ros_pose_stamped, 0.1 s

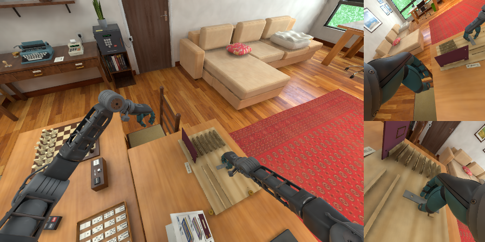R 656 -92 26, 1 -1 -100, 82 57 0, 21, tips 15 29 125, 24 65 125, 6 66 125, -10 40 66. L 594 356 285, -1 -1 -100, -90 44 0, 20, tips 15 -30 124, 24 -65 126, 6 -64 125, -10 -41 66. Base. Camera 233 28 816, 62 24 -75, 36 -93 0
right_pose: {position: {x: 0.6565, y: -0.0917, z: 0.0257}, orientation: {x: 0.465, y: 0.886, z: -0.001, w: 0.005}}
right_gripper: {position: 0.0215}
right_thumb: {thumb_x: 0.0154, thumb_y: 0.0287, thumb_z: 0.1248}
right_index: {index_x: 0.0240, index_y: 0.0649, index_z: 0.1253}
right_middle: {middle_x: 0.0061, middle_y: 0.0655, middle_z: 0.1254}
right_ring: {ring_x: -0.0099, ring_y: 0.0397, ring_z: 0.0657}
left_pose: {position: {x: 0.5943, y: 0.3558, z: 0.2853}, orientation: {x: 0.528, y: -0.849, z: 0.003, w: 0.009}}
left_gripper: {position: 0.0197}
left_thumb: {thumb_x: 0.0149, thumb_y: -0.0296, thumb_z: 0.1239}
left_index: {index_x: 0.0240, index_y: -0.0646, index_z: 0.1255}
left_middle: {middle_x: 0.0063, middle_y: -0.0639, middle_z: 0.1253}
left_ring: {ring_x: -0.0098, ring_y: -0.0405, ring_z: 0.0657}
base: {forward: 0.0000, left: 0.0000, turn_left: 0.000}

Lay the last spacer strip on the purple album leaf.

right_pose: {position: {x: 0.6565, y: -0.0917, z: 0.0207}, orientation: {x: 0.464, y: 0.886, z: -0.001, w: 0.005}}
right_index: {index_x: 0.0240, index_y: 0.0645, index_z: 0.1258}
right_middle: {middle_x: 0.0061, middle_y: 0.0657, middle_z: 0.1255}
right_ring: {ring_x: -0.0099, ring_y: 0.0398, ring_z: 0.0650}
left_gripper: {position: 0.0199}
left_thumb: {thumb_x: 0.0149, thumb_y: -0.0297, thumb_z: 0.1239}
left_index: {index_x: 0.0240, index_y: -0.0652, index_z: 0.1258}
left_middle: {middle_x: 0.0062, middle_y: -0.0647, middle_z: 0.1245}
left_ring: {ring_x: -0.0097, ring_y: -0.0405, ring_z: 0.0658}
base: {forward: 0.0001, left: 0.0000, turn_left: 0.000}
